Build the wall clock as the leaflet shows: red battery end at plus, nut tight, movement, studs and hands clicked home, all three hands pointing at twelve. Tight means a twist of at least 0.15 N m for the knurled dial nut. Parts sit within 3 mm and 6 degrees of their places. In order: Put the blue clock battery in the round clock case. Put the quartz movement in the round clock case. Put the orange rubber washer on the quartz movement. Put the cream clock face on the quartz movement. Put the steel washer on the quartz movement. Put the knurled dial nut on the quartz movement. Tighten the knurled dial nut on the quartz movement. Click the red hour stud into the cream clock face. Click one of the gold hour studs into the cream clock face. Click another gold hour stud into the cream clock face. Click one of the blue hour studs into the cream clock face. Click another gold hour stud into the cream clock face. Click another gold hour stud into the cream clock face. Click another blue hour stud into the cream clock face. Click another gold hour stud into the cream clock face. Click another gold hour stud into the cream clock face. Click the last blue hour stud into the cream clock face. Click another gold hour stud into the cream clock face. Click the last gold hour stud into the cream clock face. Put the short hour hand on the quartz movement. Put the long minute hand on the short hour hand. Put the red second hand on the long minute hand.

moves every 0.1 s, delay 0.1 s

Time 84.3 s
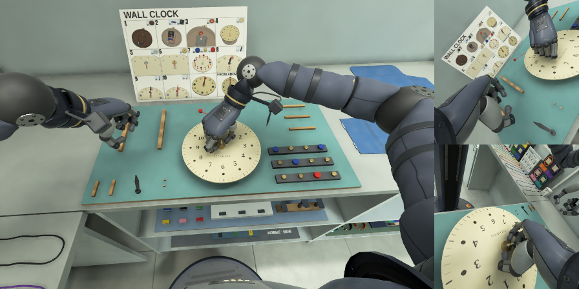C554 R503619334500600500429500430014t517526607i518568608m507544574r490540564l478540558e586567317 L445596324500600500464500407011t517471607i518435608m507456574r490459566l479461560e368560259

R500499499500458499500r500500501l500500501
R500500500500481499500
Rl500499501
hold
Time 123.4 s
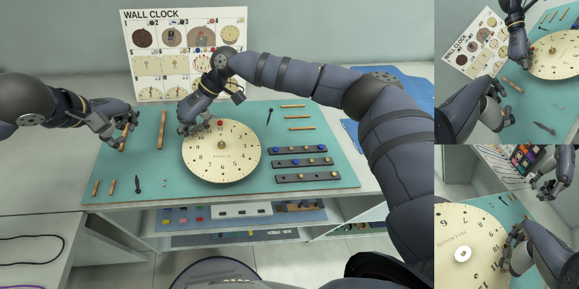C554 R484615344500600500411500454008t518530606i518561607m507545563r490543556l478541551e573564322 L445596324500600500464500407011t517471607i518435608m507456574r490459566l479461560e368560259

R544486493500480500500m500500506r500498506l501498505e524495494
R554495491500477500500m499500506r500499504e528498492
R558499490499476500500m499500505r500499507e529499490
R559500490499475499500m500499505r500499505l500500502e529500488
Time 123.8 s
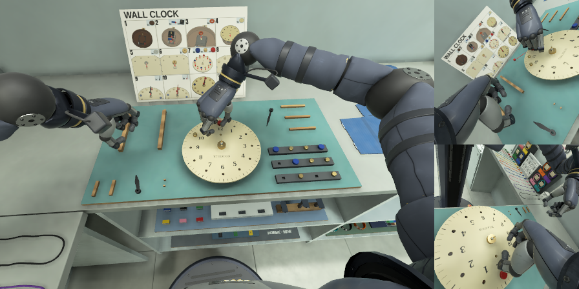C554 R503609341500600501429500429013t518527606i517567608m506544570r490541561l479539556e582560320 L445596324500600500464500407011t517471607i518435608m507456574r490459566l479461560e368560259

R558500490499475499500r500499503e528499487
R558501490499475499500r500500501l500500502e526498487
R557502490499476499500r500500501e524498487
R551508492500477499500l500500502e523500486
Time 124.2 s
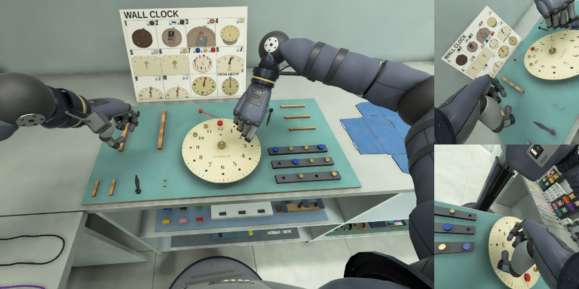C554 R528609337500600501459500409013t518527606i517567608m507543574r490540565l478539558e595560314 L445596324500600500464500407011t517471607i518435608m507456574r490459566l479461560e368560259

R542516493500479499500e517502489
R527525495499482499500
R513530497499485499500
R505528499500491499500
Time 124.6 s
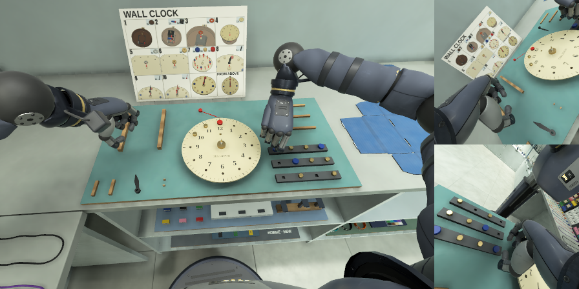C554 R543617334500600500487500401013t518527606i517567608m507544574r490540566l478539560e602560310 L445595324500600500464500407011t517471607i518435608m507456574r490459566l479461560e368560259

R501522500500496500500
R500513500500499500500
R500506500
hold
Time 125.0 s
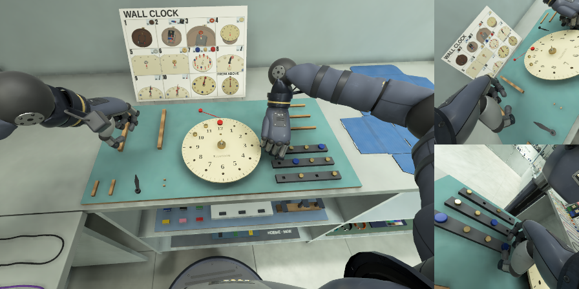C554 R544625334500600500493500400013t518527606i517567608m507544574r490540566l478539560e600565310 L445595324500600500464500407011t517471607i518435608m507456574r490459566l479461560e368560259

hold
hold
R500501500t500505500i501495500
R500501501
Ri500495500
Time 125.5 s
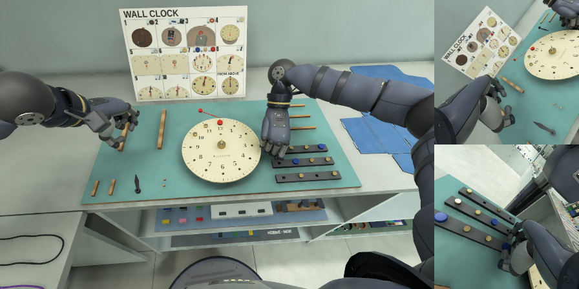C554 R544625334500600500493500400009t518530606i518565608m507544574r490540566l478539560e600565310 L445595324500600500464500407011t517471607i518435608m507456574r490459566l479461560e368560259

Ri500495500
Ri500495500
Rt500500501i500499500
Rt500502499i500497498m500500499r500500499l501500499
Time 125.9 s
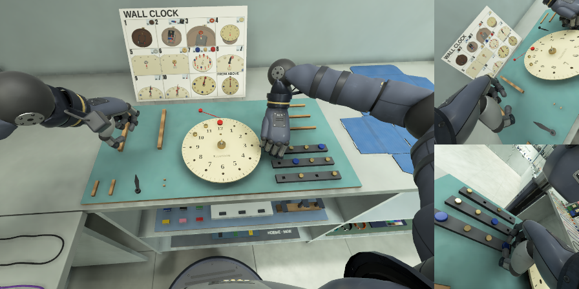C554 R544625334500600500493500400005t518532606i518560608m507543574r490540566l478539560e600565310 L445595324500600500464500407011t517471607i518435608m507456574r490459566l479461560e368560259

Rt500506497i501494496m500500497r500500497l501500497
Rt501509495i502491495
R500499500m500500497r500500497l501500497
R500490500t501511495i502488494m500500497r500500497
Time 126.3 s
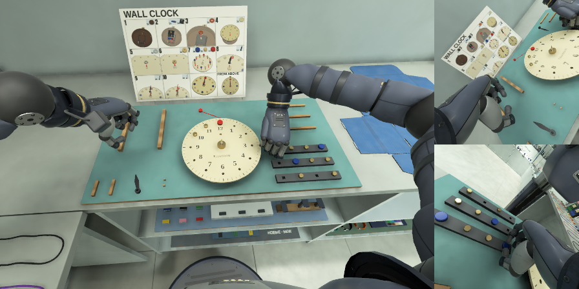C554 R544625334500600500493500400004t518533606i518560608m507544571r490540563l479539557e600565310 L445595324500600500464500407011t517471607i518435608m507456574r490459566l479461560e368560259

R500479500m500500497r500500497l501500498
R497465499500499500500m500500497r500500497l500500498
R491457499500497500500e495476506
R471464499500496500500m500500497r500500497l500501498e481473514
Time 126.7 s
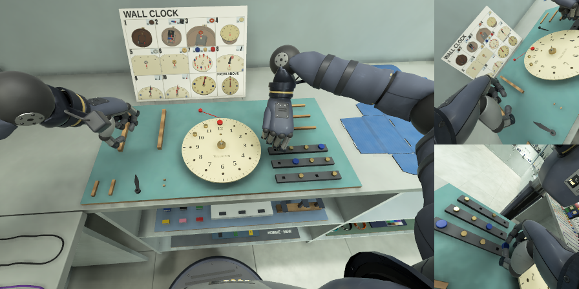C554 R543614334500600500494500400004t518532607i518559608m507544567r491540560l479539554e600562310 L445595324500600500464500407011t517471607i518435608m507456574r490459566l479461560e368560259

R451477498500495500500e465481521
R439489498499495500500m500500497r500501498l500501498
R435496498499495500500
R435500497500495500500e443502518
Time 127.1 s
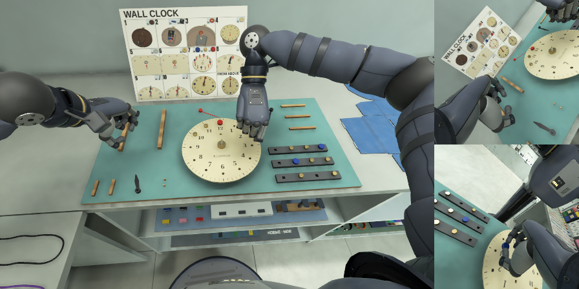C554 R522605334500600500501500400004t518532607i518559608m507544564r491540557l479540552e587554318 L445595324500600500464500407011t517471607i518435608m507456574r490459566l479461560e368560259

R436501496501495500500m500501499r499501499l500501499e440499514
R438500497501495500500e440498509
R441502497500495501500e442500504
R451509498500496501500i502489494r500502499
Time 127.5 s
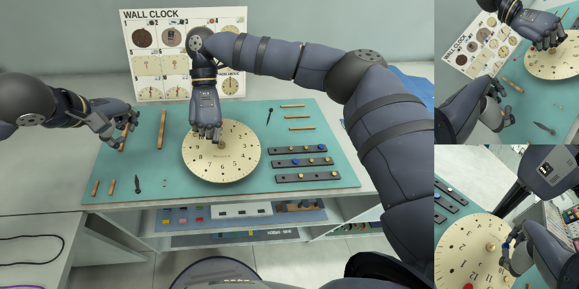C554 R494605332501600500509500400004t518532607i518559608m507545563r490541556l478541551e561554324 L445596324500600500464500407011t517471607i518435608m507456574r490459566l479461560e368560259

R463518498501497501500
R479524499501498501500
R491523500
R498515500500499500500
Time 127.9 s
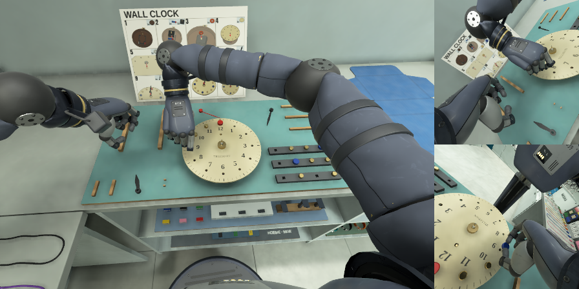C554 R481613332500600500513500401004t518532607i518559608m507545563r490543556l478541551e544558324 L445596324500600500464500407011t517471607i518435608m507456574r490459566l479461560e368560259

R500507500
hold
hold
hold
hold
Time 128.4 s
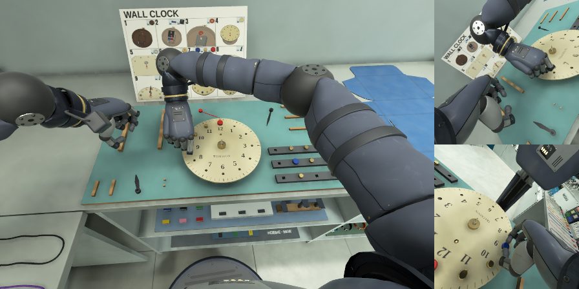C554 R480616332500600500514500401004t518532607i518559608m507545563r490543556l478541551e542561323 L445596324500600500464500407011t517471607i518435608m507456574r490459566l479461560e368560259

hold
R500501501
R499502501
R499504500
R500505500
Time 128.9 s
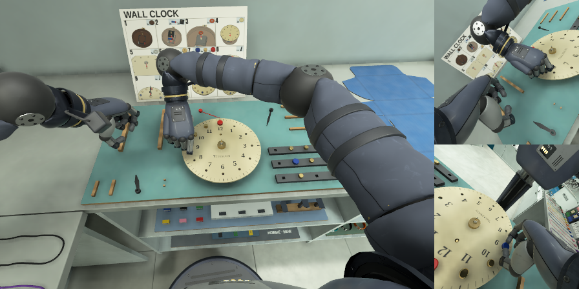C554 R480617332500600500514500401004t518532607i518559608m507545563r490543556l478541551e542561323 L445596324500600500464500407011t517471607i518435608m507456574r490459566l479461560e368560259

R501504500
hold
hold
R500507500t501513493i503487493
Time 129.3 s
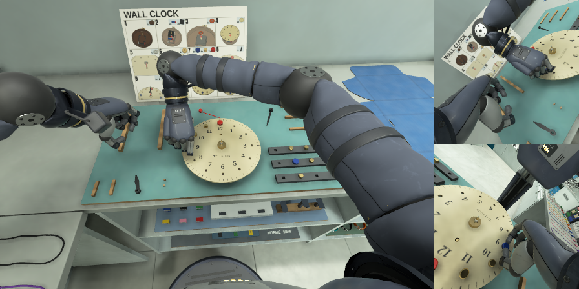C554 R480618332500600500514500401004t518533607i518560608m507545563r490543556l478541551e542562323 L445596324500600500464500407011t517471607i518435608m507456574r490459566l479461560e368560259

R500512500t502519489i504482489
R500512500t502519489i504481488
Ri502481488
hold
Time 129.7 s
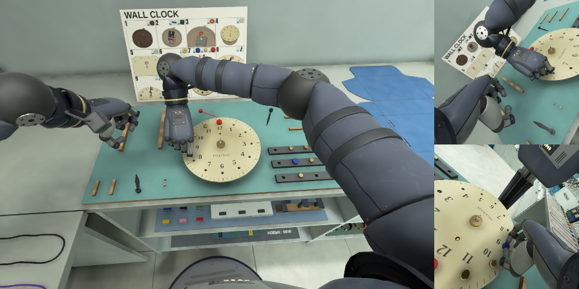C553 R480620332500600500514500401004t517533606i518560608m507545563r490543556l478541551e541563323 L445596324500600500464500407011t517471607i518435608m507456574r490459566l479461560e368560260

hold
R502503500t502515492i503485491
R502498500t501505498i501494498
R501498500t500499500i500501500e500497501
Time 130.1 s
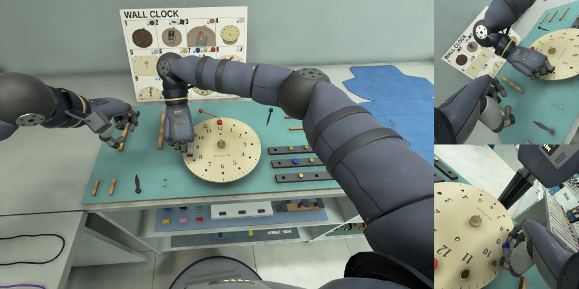C553 R480619332500600500514500401004t517533606i518560608m507545563r490543556l478541551e542562323 L445596324500600500464500407011t517471607i518435608m507456574r490459566l479461560e368560259

R501497500t500497500i500502500e503495500
R507487500500502500500t500496500i500504500e511492502
R518477501500505500500e524489504
R537480503500508500500t500499500m500499505r500499502l501498502e544491504
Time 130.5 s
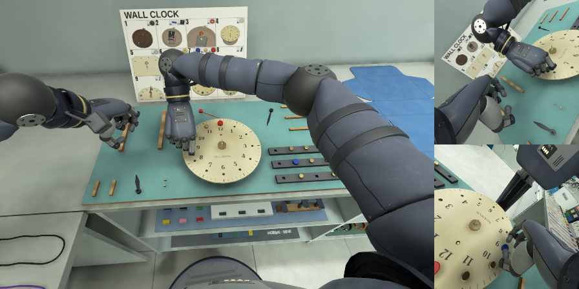C554 R482615332500600500512500401009t517529606i518563608m507545563r490543556l478541551e544561323 L445596324500600500464500407011t517471607i518435608m507456574r490459566l479461560e369560259

R554491503500511500500m500500506r500498506l500498505e561496501
R563498503500513500500i499501499m500500506r500499504e569499495
R565499502499513500500m500500506r500499503e568498489
R565500502499513500500r500498504l500501503e564498484
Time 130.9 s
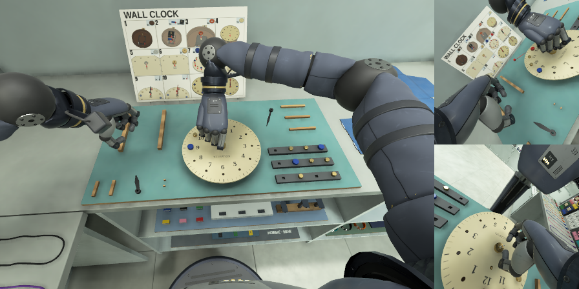C554 R505612333500600501495501400010t517529606i518564608m507544569r490541561l478539555e567558323 L445596324500600500464500407011t517471607i518435608m507456574r490459566l479461560e368560259

R565500502500513500500m499500504e561497479
R564499503500513500500l501500502
R564500503499512500500m500500501r500500502l500500501
R561503502499511500500l500500501
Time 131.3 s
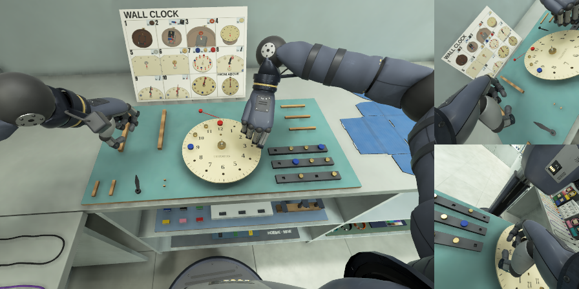C554 R533611334500600501476501403010t517529606i517565607m506544574r490539564l479540558e595557314 L445596324500600500464500407011t517471607i518435608m507456574r490459566l479461560e368560259

R554507502500511499500r500501501l500500501e536500473
R539517502500510499500r500501501l501499501e524502480
R525527501500508499500e513506488
R512529500500505500500
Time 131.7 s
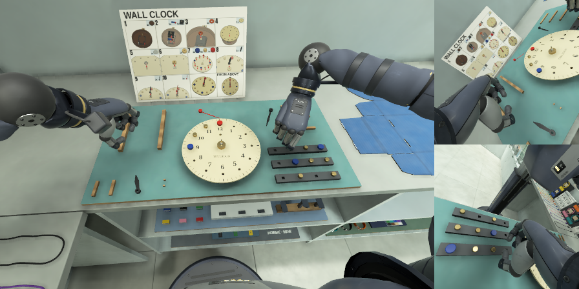C553 R554617335500600500461500408010t517529606i517565607m506544574r490540566l479539559e610558303 L445596324500600500464500407011t517471607i518435608m507456574r490459566l479461560e368560259

R503524501500503500500
R500514500
R500506500
hold
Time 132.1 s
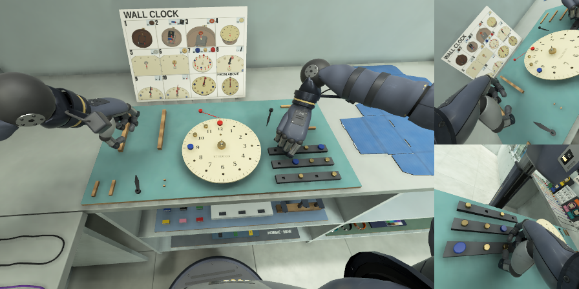C554 R556625335500600500457500410010t517529606i517565607m506544574r490540566l479539559e612561301 L445596324500600500464500407011t517471607i518435608m507456574r490459566l479461560e368560259

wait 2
R500501500t500505500i500495500
hold
Ri500495500
Ri500495500
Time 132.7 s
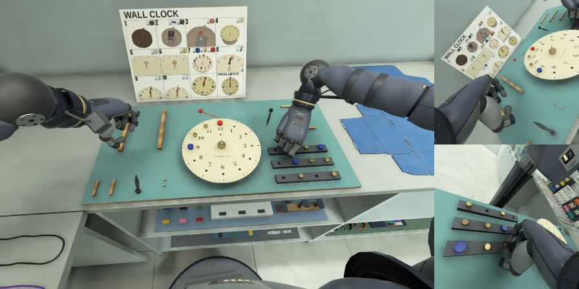C554 R556626335500600500457500410005t517532606i518562608m506544574r490540566l479539559e612562301 L445596324500600500464500407011t517471607i518435608m507456574r490459566l479461560e368560259

Ri500495500
Ri501500500
Rt501502498i501497498m500500499r500500499
Rt501506497i501494496m500500497r500500497l500500498
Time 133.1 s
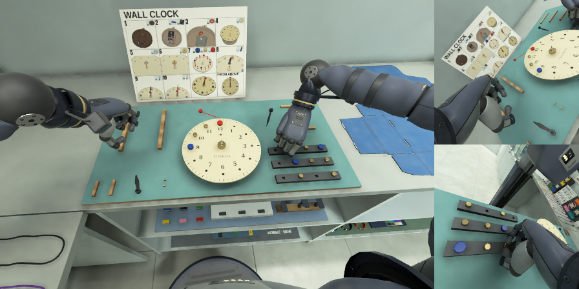C554 R556626335500600500457500410002t517533606i518558608m507544574r490540566l479539559e612562302 L445596324500600500464500407011t517471607i518435608m507456574r490459566l479461560e368560259

Rt501509495i501490494
R500499500i501491495m500500497r500500497l501500497
R500490500t501510496i502490495m500500497r500500497
R498478499m500500497r500500497l501501497
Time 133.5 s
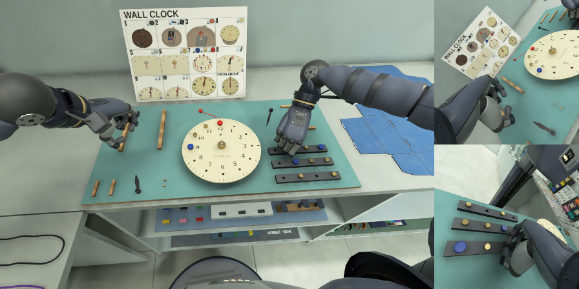C554 R556625335500600500457500410001t517534605i518557607m507544571r490540563l479539557e612562301 L445596324500600500464500407011t517471607i518435608m507456574r490459566l479461560e368560259

R491467498t501510495i502489495m500500497r500500497
R479462496500499500500m500500497r500500497l500500498
R460472492m500500497l500500498e484491515
R443488489499499500500m500500497r499501498l500500498e473495523
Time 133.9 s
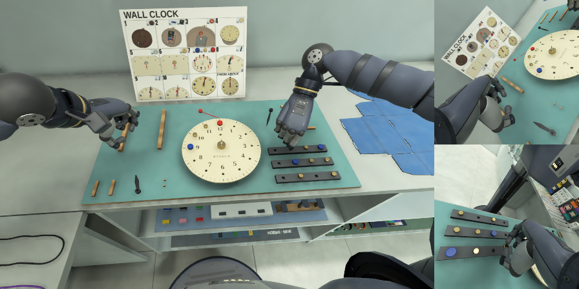C554 R551613335500600501458501409001t517534606i518557608m507544567r491540560l479540554e611558302 L445596324500600500464500407011t517471607i518435608m507456574r490459566l479461560e368560259

R435497487500499500500e466499526
R434500487500498500500i502489493m500501498r500501498l500501499e461503526
R434499487e457501525
R435500486e455504522
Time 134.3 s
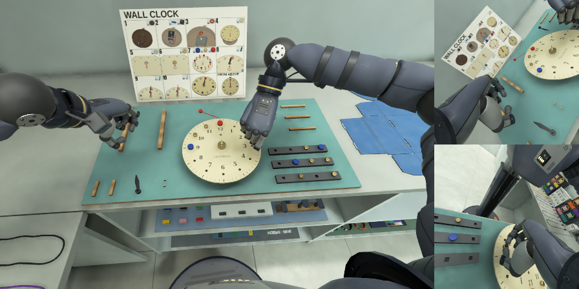C554 R525610329501600500460501408001t517534606i518557608m507544564r490541557l479540552e598557313 L445596324500600500464500407011t517471607i518435608m507456574r490459566l479461560e368560259

R437500487500499501500r499502499l500501499e454502519
R440501488
R447503490500499501500
R456506491
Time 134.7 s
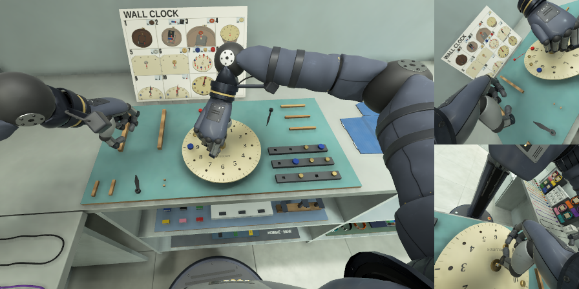C554 R498609324501600500461500408002t517534606i518557608m507545563r490542556l478542551e577557321 L445595324500600500464500407011t517471607i518435608m507456574r490459566l479461560e368560259

R471513494
R484518497e486506501
R494514499e494504500
hold
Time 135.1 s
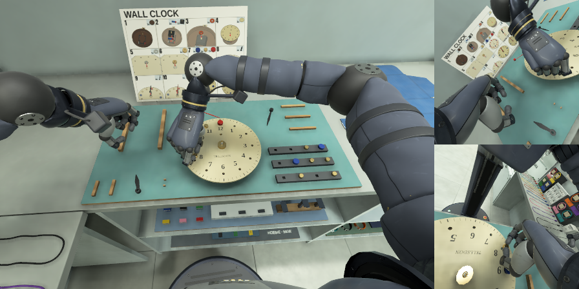C554 R484615321500600500462500408002t517534606i518557608m507545563r490543556l478542551e565561324 L445596324500600500464500407011t517471607i518435608m507456574r490459566l479461560e368560259

R500501500
hold
hold
R500501500
R501502500
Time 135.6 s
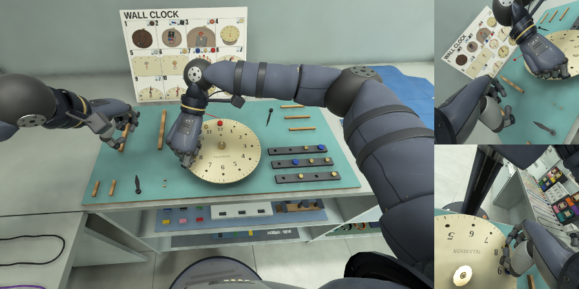C554 R483617321500600500462500408002t517534606i518557608m507545563r490543556l478542551e564562323 L445596324500600500464500407011t517471607i518435608m507456574r490459566l479461560e368560259

R501504500
R500505500
hold
R500501500
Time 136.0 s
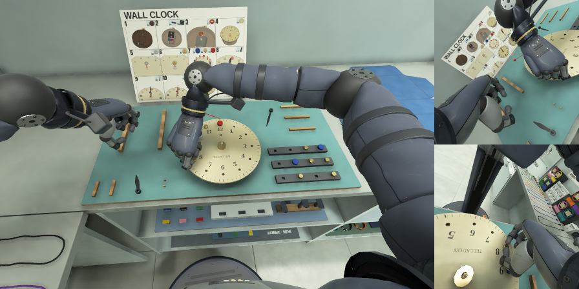C554 R483619321500600500462500408002t517534606i518557608m507545563r490543556l478542551e564563323 L445596324500600500464500407011t517471607i518435608m507456574r490459566l479461560e368560259

hold
hold
R500506500t502516492i503485489
R500511500t502519489i504482486
R501511500
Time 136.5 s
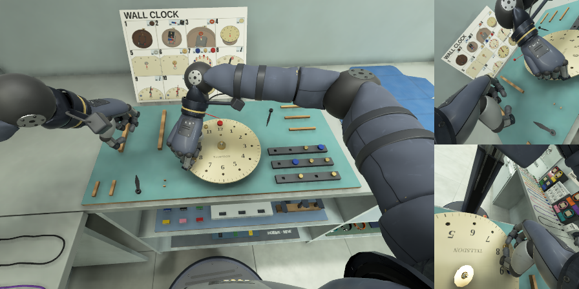C554 R483619321500600500462500408002t517534606i519557608m507545563r490543556l478542551e564563323 L445596324500600500464500407011t517471607i518435608m507456574r490459566l479461560e368560259

R501510500
Ri504481488
hold
R501508500t502514493i503485492
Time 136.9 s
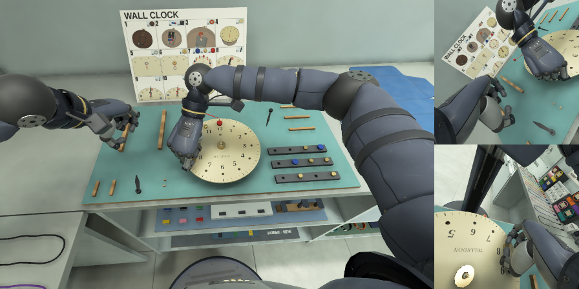C553 R483620321499600500462500408002t517534605i519558608m507545563r490543556l478542551e564564324 L445596324500600500464500407011t517471607i518435608m507456574r490459566l479461560e368561259

R501503500t501505498i501494498
R500499500t500499500i500501500
R500498500t500498500i500502500
R501496500t500496501i500504500
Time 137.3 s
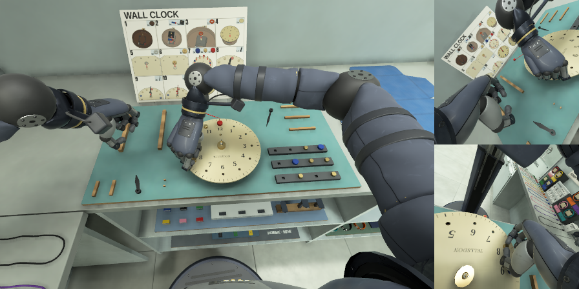C554 R484619321500600500462500408002t517534605i518558608m507545563r490543556l478542551e564564323 L445596324500600500464500407011t517471607i518435608m507456574r490459566l479461560e368560259

R508486499t500496500i500504500
R518478498i499505500m500499504r500500503l500499503e520484499
R536482496t500499500m500498507r500499504
R553492493t501500501m500498507r500498507l501498506
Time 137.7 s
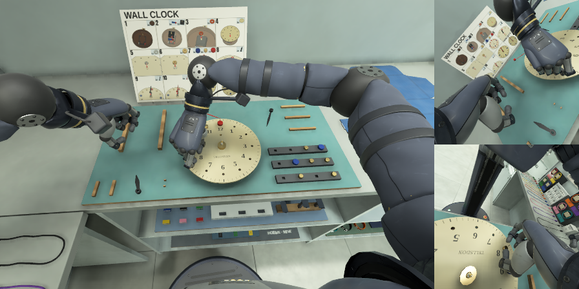C554 R487614321500600500462500408009t517530605i518563608m507545564r490542557l478541552e568560323 L445596324500600500464500407011t517471607i518435608m507456574r490459566l479461560e368560259

R562498492m500500506
R564500492m500501504r500501503l500500503e555497478
R563500492r500500502l500500502e555494473
R563500491r500500502e551497469
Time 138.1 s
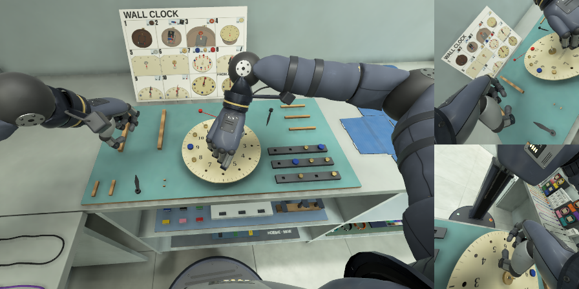C554 R512611317499600500462500408009t518530606i517565608m507543572r490541563l479540557e591559316 L445596324500600500464500407011t517471607i518435608m507456574r490459566l479461560e368560259

R563500491m499500501e550497464
R563501492r500499501l501500501e545496462
R560503493m500500501e539496462
R553507493500499499500
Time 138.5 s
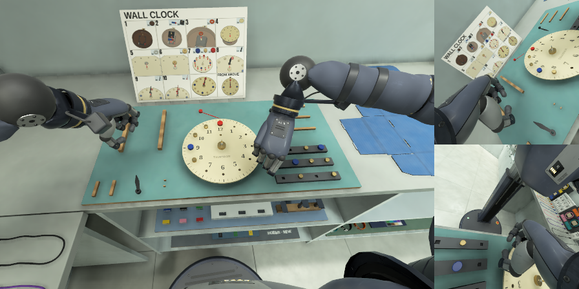C554 R536612314499600500461500408009t518530606i517565608m506544574r490541565l478539559e613557301 L445596324500600500464500407011t517471607i518435608m507456574r490459566l479461560e368561259

R538518495
R524528497
R512529499
R504524501
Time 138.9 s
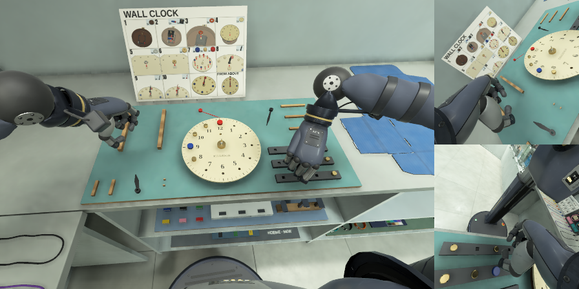C553 R556618312499600501462500407009t518530606i517565608m506544574r490540566l479539559e623557289 L445595324500600500464500407011t517471607i518435608m507456574r490459566l479461560e368560259

R500514500
R499506500
hold
R500500500
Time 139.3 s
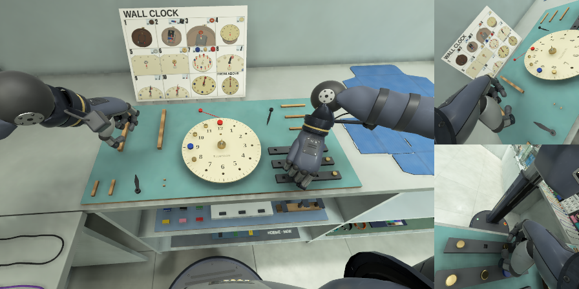C554 R557625312500600500462500407009t518530606i517565608m506544574r490540566l479539559e623560289 L445595324500600500464500407011t517471607i518435608m507456574r490459566l479461560e368560259

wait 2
R500501500t500505500i501495500
R499501501
Ri501495500
Ri501495500
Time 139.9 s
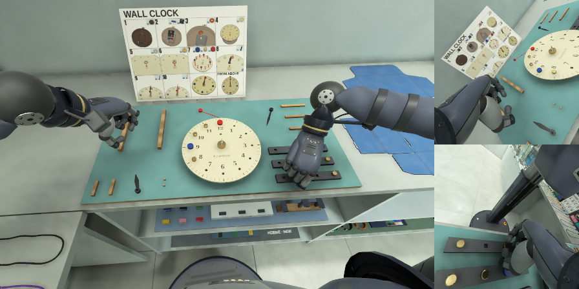C554 R557625312500600500462500407006t518532606i518562608m506544574r490540566l479539559e622560290 L445595324500600500464500407011t517471607i518435608m507456574r490459566l479461560e368560259

Rt500498500i500495500
Rt500500498i500497498m500500499
Rt501506496i501495496m500500497r500500497l500500498
Rt501510495i502492495
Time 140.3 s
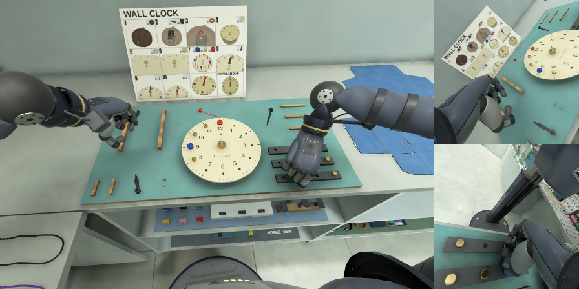C554 R557625312500600500462500407003t518533606i518557608m506544574r490540566l479539559e622560290 L445595324500600500464500407011t517471607i518435608m507456574r490459566l479461560e368560259

Rm500500497r500500497l501500497
R500499499t501510496i501490495m500500497r500500497
R500491499t501510496m500500497l501500498
R496481500t501511495i502489494m500500497r500500497l500500498
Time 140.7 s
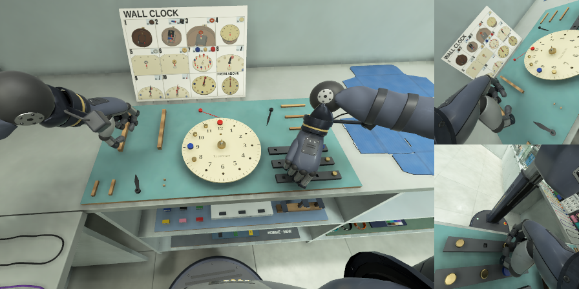C554 R557625312500600500462500407001t518534606i519557608m507544570r490540562l479539556e622560290 L445595324500600500464500407011t517471607i518435608m507456574r490459566l479461560e368560259

R481478500m500500497l500500498
R463482500m500500497r500501497l500500498e481496524
R447489501e471498534
R439495501m500500497r500501498l500501498e462501539
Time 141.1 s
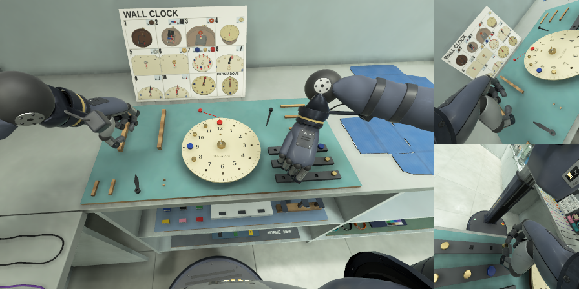C553 R549617312500600501462501407001t518534606i519557608m507544566r490540559l479540554e619559294 L445595324500600500464500407011t517471607i518435608m507456574r490459566l479461560e368560259

R436498501
R435497501
R438498501m500501499r500501499l500501499
R442498500e451502526
